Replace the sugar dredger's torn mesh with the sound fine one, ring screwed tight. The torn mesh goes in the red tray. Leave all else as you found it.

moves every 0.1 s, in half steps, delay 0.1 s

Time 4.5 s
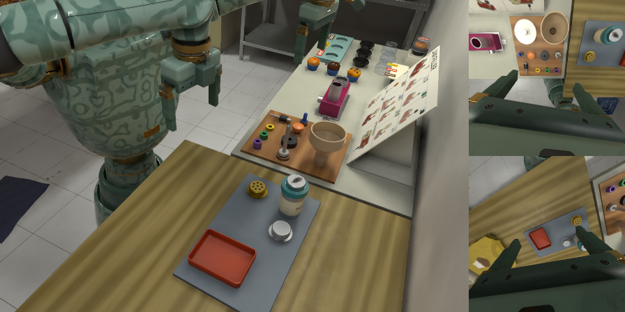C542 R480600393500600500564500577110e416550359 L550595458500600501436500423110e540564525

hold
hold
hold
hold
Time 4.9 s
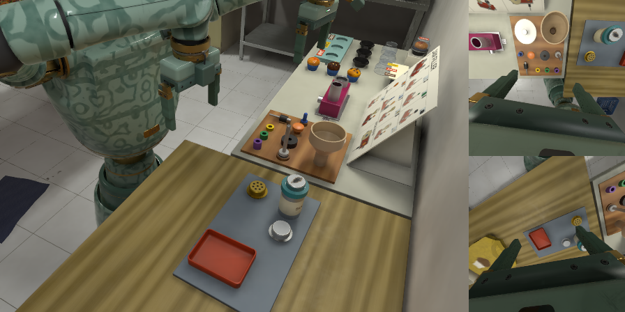C542 R480600394500600500564500577110e416550359 L550595458500600501436500423110e540564525

hold
hold
R500500500 L499500499500502500490
R506508500506508500500 L497504492500516500500e500498494
R514520500516518498500 L496510482500536500500e501498487
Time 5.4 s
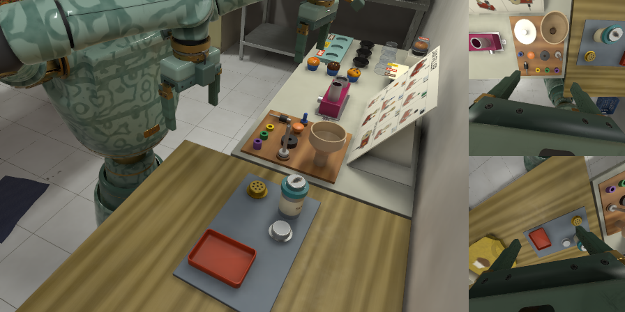C542 R480600394500600500565500576110e416550359 L550595458500600501434500425100e540564525

R528534497527530498500 L496522465500564500500e505506472
R538546496535540498500 L493530451499588499500e512526456
R542550494538542498500e503542483 L493534445499600499500e514538449
R544548495540544497500e500576475 L491534443500604500500e510540445
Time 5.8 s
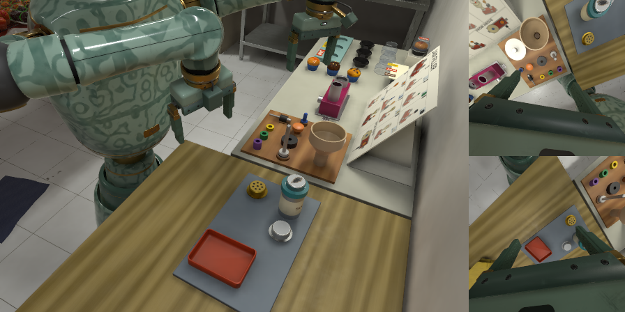C542 R487609393503598522582485556110e418560355 L549600450500600500405500470100e541567519

R545546497541546495500 L490534445500606500500e507538445
R548552491542548497500 L490536442499606499500e504540445
R551550491542548497500 L491534443499604499500e500532449
R549550493544548498500 L491534446499604499500e497534446
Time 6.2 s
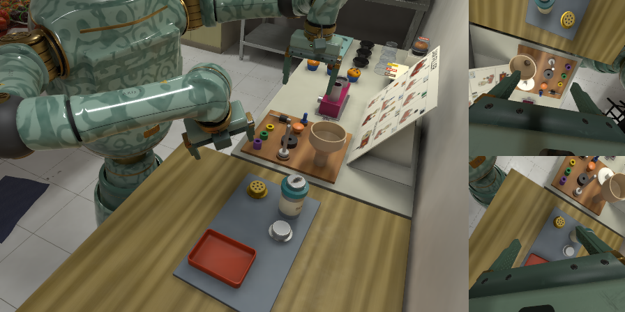C542 R498621391517586547594472517110e418577350 L547608437500600500412500548100e543575506

R551550491544550498500 L488534444497608500500e494538443
R554550488542550497500 L490536442499606499500e491534446
R554550488544550495500 L493534445499602499500e487536445
R552548487542548497500 L491530449499598499500e486534449
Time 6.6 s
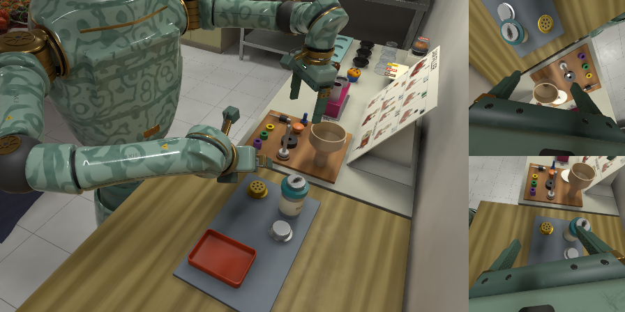C542 R509632389539568562592473472110e415594349 L545616424500600500474500597100e541583494

R551546486542548497500 L490532448499600499500e481534448
R549544484540546497500 L493534445499604499500e477536444
R548544483538546496500 L491536443499606499500e471534444
R547544484537544497500 L491536443497606497500e469534444
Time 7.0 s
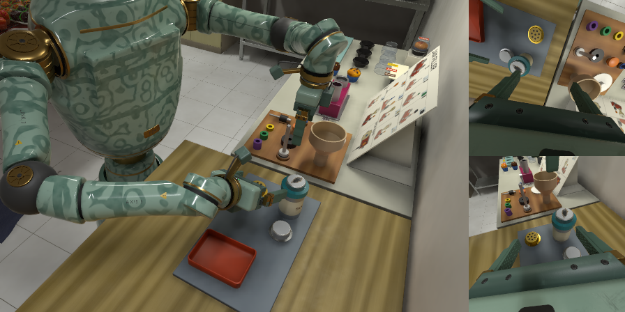C542 R520643385563547562575486435110e413611351 L543624412499600501550500586100e537590482

R537532488530534498500 L491534443497606497500e466528444
R524520493520522497500 L491534443499604499500e459528442
R513508496508512497500 L493532445497604497500e454526441
L491530449497596497500e452522444
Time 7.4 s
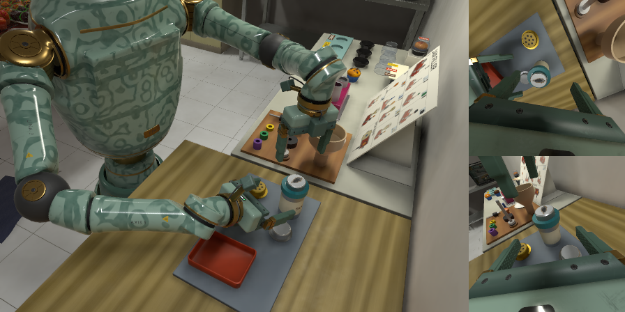C542 R527651383576535554558500419110e413622356 L541632399499600500597501524100e529597468

L494522460499574499500
R499498501500500500500 L497514475499548499500
L500504489497524497500
L500500497
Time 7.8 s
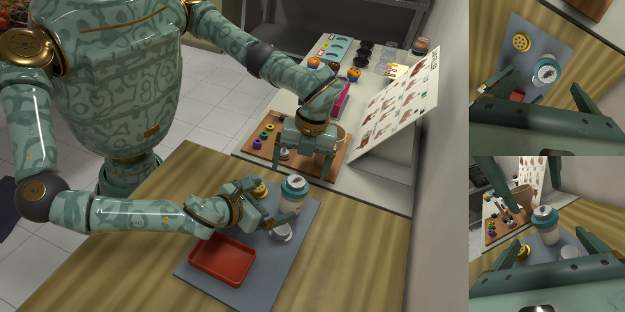C542 R527650382577534554557500418110e413622356 L540637392499600500597501475100e520599459

hold
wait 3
L499496501
R500498503
hold
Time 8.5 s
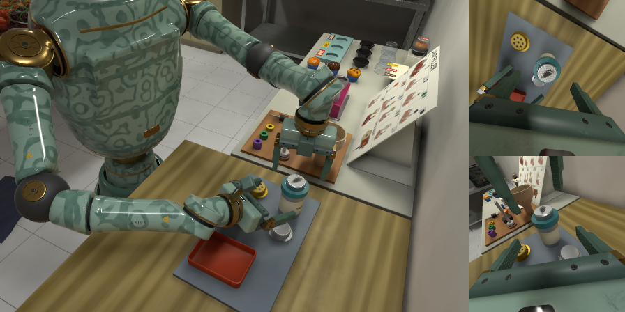C542 R527650383577534554557500418110e413622356 L540637392500600500596500474100e520599459

R499498501
hold
R499498501 L499498501
R503500503
R510506507
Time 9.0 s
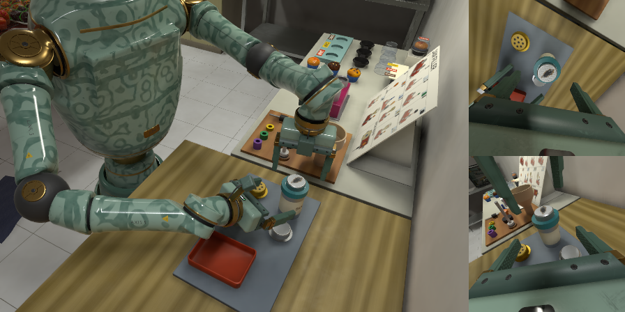C542 R527650383577534554557500418110e413622356 L540636392500600500596500474100e520599459

R521516515
R534524525
R540528528500500500476 L500508503
R540528528 L500520503
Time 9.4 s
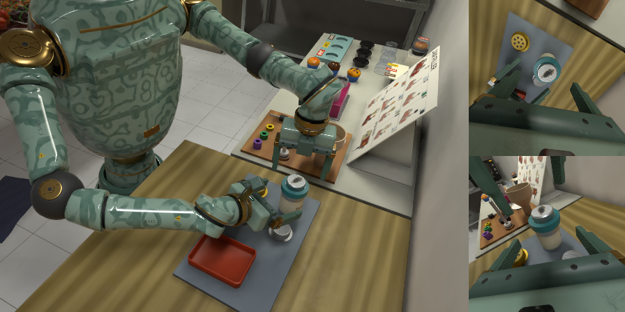C542 R533654387577534554558500418110e418624359 L540637392500600500596500474100e520599459

R537524528 L500530503500500500484
R534520525500502500500 L500534503
R528516520 L499536504
R518510513 L500532503
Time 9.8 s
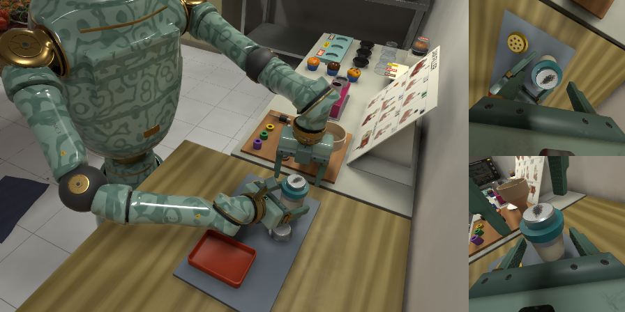C542 R541660393577534554557500418086e427627367 L540644392500600500596500474084e520603460

R510504507500500500463 L499524501
L497514500
L500508500
hold
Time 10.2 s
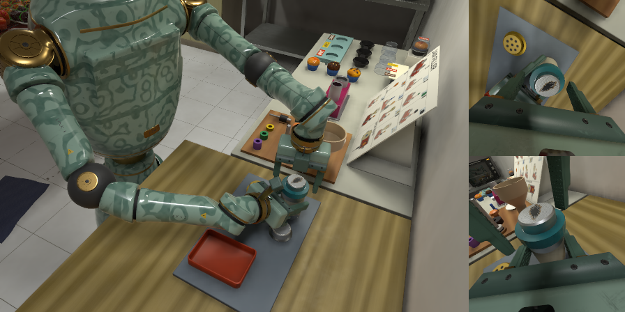C542 R543661394577534554557500418057e430628369 L540649392500600500596500474084e519607461

hold
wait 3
L499500501500500500491
L499502501
L497504500
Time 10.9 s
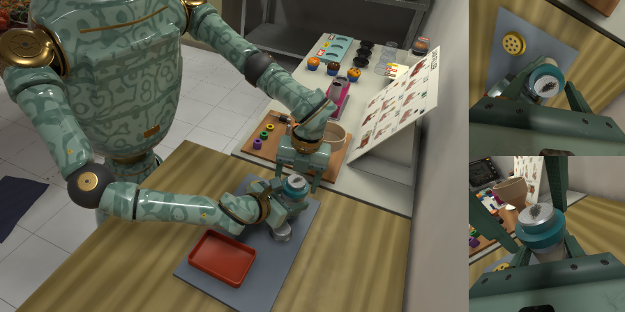C542 R543661394577534554557500418058e430628369 L540649392500600500596500474075e519607460

L497504500
hold
hold
L500498500500500500482
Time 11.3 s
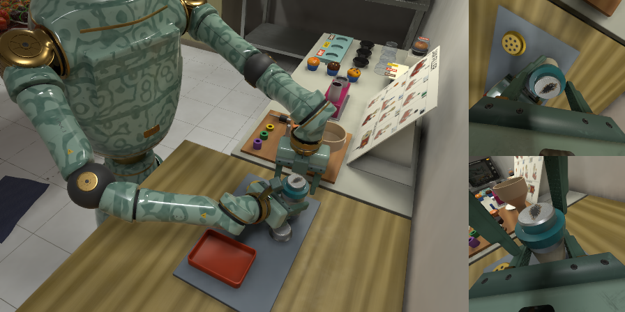C542 R543661394577534554557500418058e430628369 L540650392500600500596500474075e519607460

hold
L499498501
hold
R500500500 L499500501500496500500
L499500501500484500500
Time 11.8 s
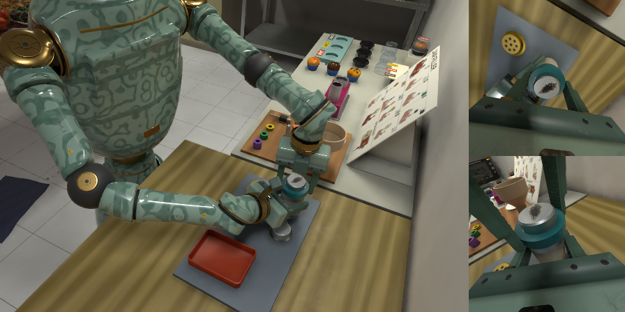C542 R543661394577534554558500418058e430628369 L540650392500600500596500474065e519607460

L499498501500466500500
L499498501501436501500
L499498501501408501500
L499498501501398501500
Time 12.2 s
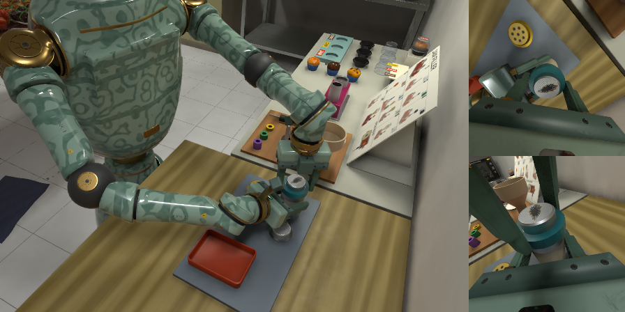C542 R543661394577534554558500418058e430628369 L540650392500600500599500511065e519607460

L499498501500396503500
L499498501500396503500
L497498500501398501500
L497498500501396501500
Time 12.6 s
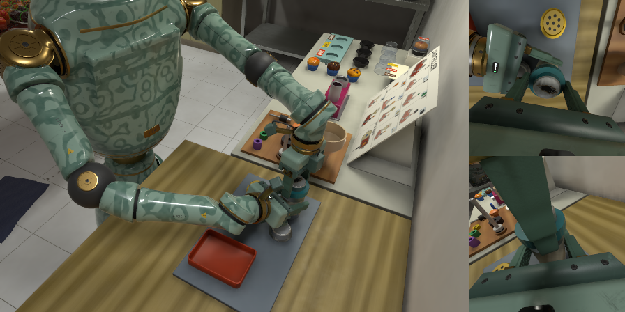C542 R543661394577534554558500418058e430627369 L540650392500600500562500578065e519606461

L497498500499394501500
L499498501499396501500
L499498501500396503500
L497498500500396503500
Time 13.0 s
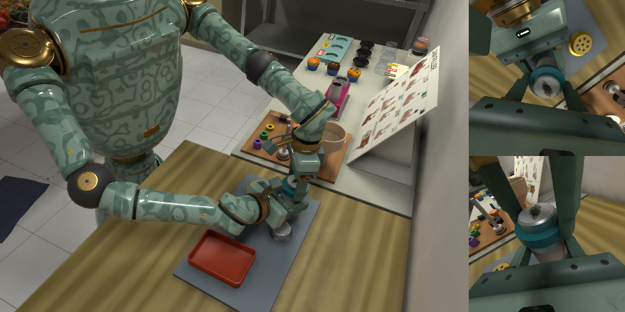C542 R543661394577534554558500418058e430628369 L540650392500600500486500599065e520606461

L497498500500396500500e507490504
L497498500500396500500
L499498501500394503500
L499498501500396503500
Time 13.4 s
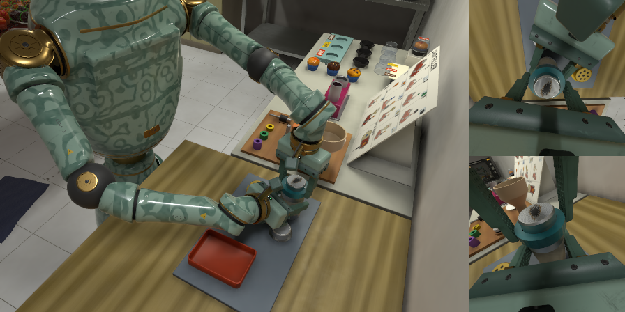C542 R543661394577534554557500418058e430628369 L540650392500600500419500559065e521604461

L499498501499398501500
L499498501499396501500
L499498501500396503500
L499498501500398503500
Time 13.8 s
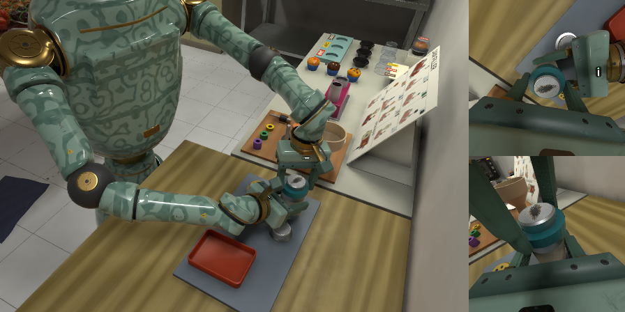C542 R543661394577534554557500418058e430628369 L540650392501600500401500484065e522603462

L497498500500394503500
L497498500500396503500
L497498500500398503500
L497498500500396503500
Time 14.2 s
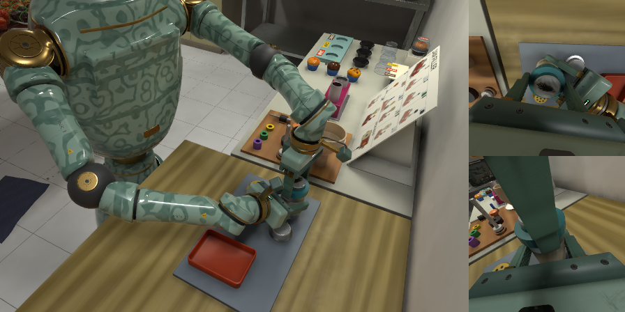C542 R543661394577534554558500418058e430628369 L540650392501600500443500418065e522601462

L499498501499394501500
L499498501499394501500
L499498501499394501500
L499498501499394501500
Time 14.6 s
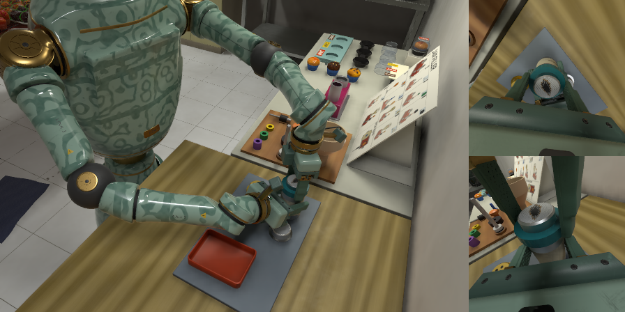C542 R543661394577534554558500418058e430628369 L540650392500600500520500402065e523600462

L499498501499404501500
L499498501499440501500
L499498501500480500500
hold
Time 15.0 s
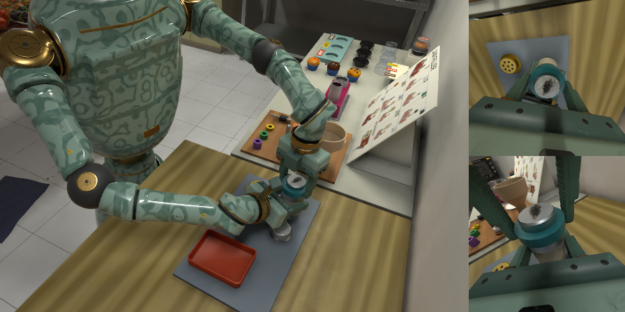C542 R543661394577534554558500418058e430628369 L540650392500600500569500428065e524598463

hold
L499498501500502500510
L499498501500512500500
L500498500500550500500
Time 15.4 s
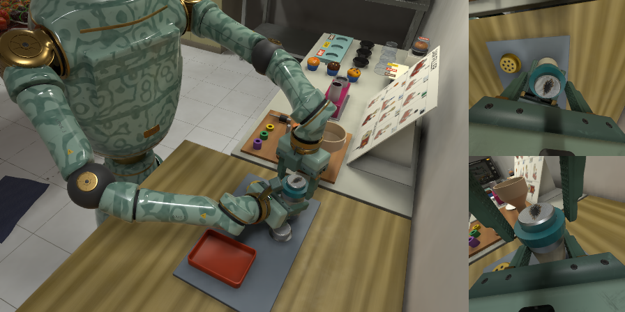C542 R543661394577534554557500418058e430628369 L540649392500600500568500427075e524598463

L500500500499588499500
L500500500499606499500
L500498503500608500500
L499500501500608500500
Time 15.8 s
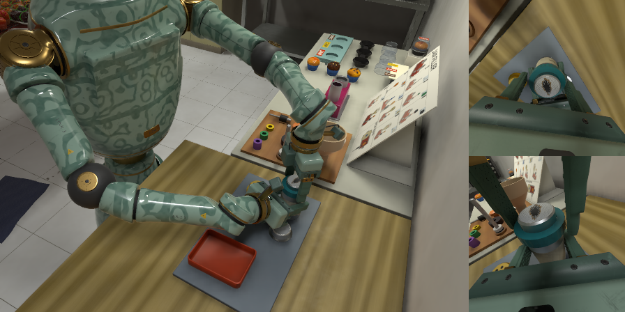C542 R543661394577534554557500418057e430628369 L540649392500600500509500400075e523600462

L500500500499608499500
L500498500499608499500
L499498501500610497500
L499500501500608497500
